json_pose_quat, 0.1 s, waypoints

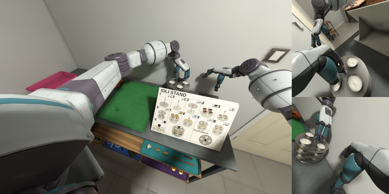R 960 103 194, 11 18 -98, 52 83 21, 119, tips 21 -14 152, 30 130 154, 6 130 154. L 873 315 176, 1 0 -100, -22 97 0, 26, tips 21 -35 152, 34 -82 155, 9 -81 154. Base. Head 42 43. Camera 160 55 629, 54 49 -69, 67 -74 0
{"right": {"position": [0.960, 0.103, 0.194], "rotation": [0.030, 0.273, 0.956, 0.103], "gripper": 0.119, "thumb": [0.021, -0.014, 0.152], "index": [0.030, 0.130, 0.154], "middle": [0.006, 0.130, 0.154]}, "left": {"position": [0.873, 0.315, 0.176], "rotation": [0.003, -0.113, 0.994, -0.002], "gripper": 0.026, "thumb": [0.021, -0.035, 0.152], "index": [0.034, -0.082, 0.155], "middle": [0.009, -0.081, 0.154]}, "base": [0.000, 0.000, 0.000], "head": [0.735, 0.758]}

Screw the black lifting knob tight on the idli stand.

{"right": {"rotation": [0.033, 0.273, 0.956, 0.104], "middle": [0.006, 0.130, 0.155]}, "left": {"position": [0.873, 0.316, 0.177], "rotation": [0.000, -0.114, 0.993, -0.002], "gripper": 0.027, "thumb": [0.021, -0.034, 0.152], "index": [0.034, -0.083, 0.155], "middle": [0.009, -0.082, 0.154]}, "head": [0.735, 0.757]}
